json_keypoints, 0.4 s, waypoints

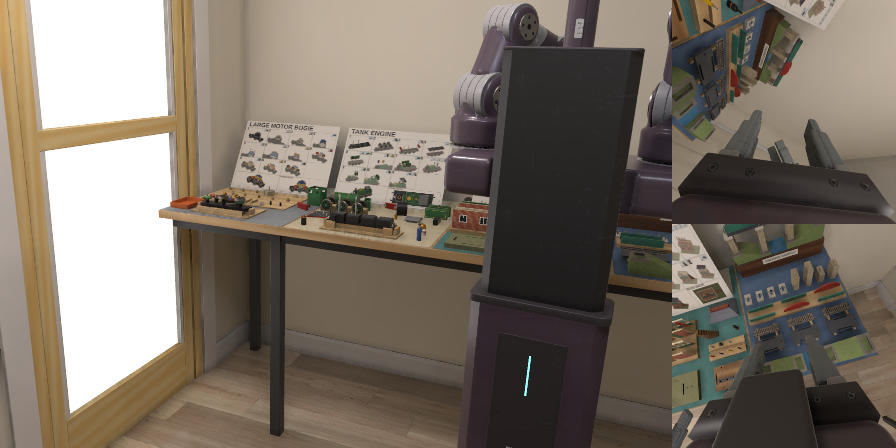R 480 -265 316, 66 -4 -75, -5 -100 1, 60. L 409 -16 249, 86 -50 -7, 24 29 93, 60. Base. Camera -1263 -116 507, 87 43 -26, 45 -89 3
{"right": {"points": [400.6, -259.9, 405.4, 482.3, -225.2, 315.4, 478.0, -305.1, 316.3]}, "left": {"points": [305.9, 44.4, 257.5, 419.0, -4.3, 286.5, 399.7, -27.4, 211.9]}, "base": [0.0, 0.0, 0.000]}

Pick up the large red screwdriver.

{"right": {"points": [460.7, -262.3, 377.7, 511.8, -194.5, 284.0, 546.0, -266.8, 284.4]}, "left": {"points": [306.7, 44.2, 257.2, 419.9, -4.6, 286.2, 400.4, -27.6, 211.6]}, "base": [0.2, -0.1, 0.000]}
